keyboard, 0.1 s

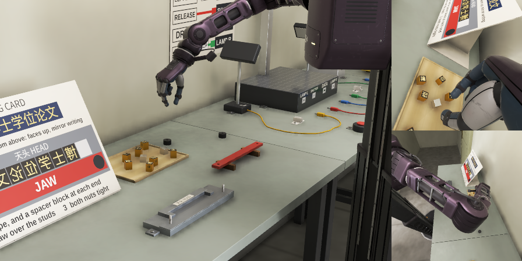R -56 472 1695, 1 100 -1, -78 0 -63, 9, tips 13 23 103, 14 54 104, 5 37 61, -8 33 55, -18 33 50. Base. Camera 1448, 1 31 95, 100 -3 0

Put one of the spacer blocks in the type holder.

> a4 f24 w10 q1 z8 thumb 1 0 0
